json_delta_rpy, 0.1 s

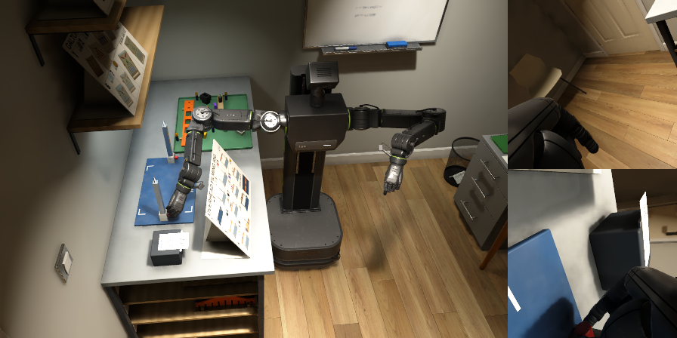R 428 -660 39, -7 -60 -79, 100 -2 -7, 4, tips 13 28 105, 13 51 106, 6 38 52, -8 36 47, -18 35 43. L 470 222 160, 0 0 -100, -90 45 0, 14, tips 13 -21 105, 12 -58 105, 6 -36 62, -9 -34 56, -18 -33 50. Base. Camera 1587 -360 1386, -72 3 -69, 6 100 -2

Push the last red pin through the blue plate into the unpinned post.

{"right": {"grip": 0.00}}
